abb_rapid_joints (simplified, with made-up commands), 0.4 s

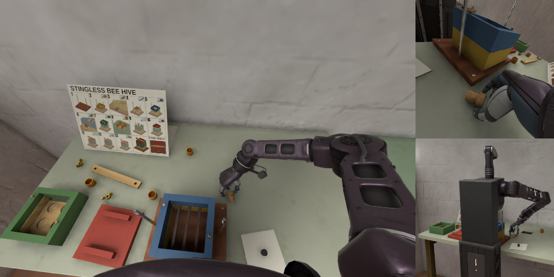R joints 72 32 -117 88 125 -52 -72, 338 -62 20, -32 -12 -94, -37 93 0, 23, tips 12 15 104, 13 64 105, 6 37 63, -9 34 56, -18 33 50. Torso joints 750. Base. Camera 125 4 643, 60 5 -80, 8 -100 0
MoveAbsJ [72.0,31.7,-116.8,87.9,125.0,-51.8,-72.4], v10, fine, tool0;
g_MoveTo 23.0;
Set_thumb [12.3,14.7,104.1];
Set_index [12.9,63.8,105.2];
Set_middle [5.5,36.7,62.5];
Set_ring [-8.7,33.8,55.6];
Set_little [-17.9,32.9,50.0];
Set_torso [749.5];
Set_base [0.0,0.0,0.0];

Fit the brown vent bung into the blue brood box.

MoveAbsJ [72.0,31.7,-116.8,87.9,125.0,-51.7,-72.4], v10, fine, tool0;
g_MoveTo 14.4;
Set_thumb [12.4,20.8,104.1];
Set_index [12.4,57.1,105.2];
Set_middle [5.5,36.7,62.6];
Set_ring [-8.7,33.8,55.8];
Set_little [-17.7,33.0,49.9];
Set_base [0.0,0.2,0.0];
